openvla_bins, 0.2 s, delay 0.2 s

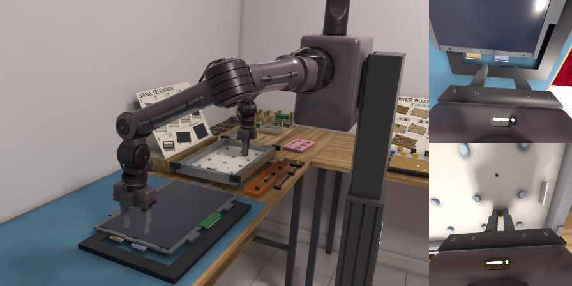R 141 48 1863, -3 95 30, 47 -25 85, 12. L -213 226 1099, -3 95 30, 88 17 -44, 56. Base. Camera 604, 3 -96 -29

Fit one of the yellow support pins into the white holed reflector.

128 128 128 128 128 128 61 128 128 128 128 128 128 130 128 128 128
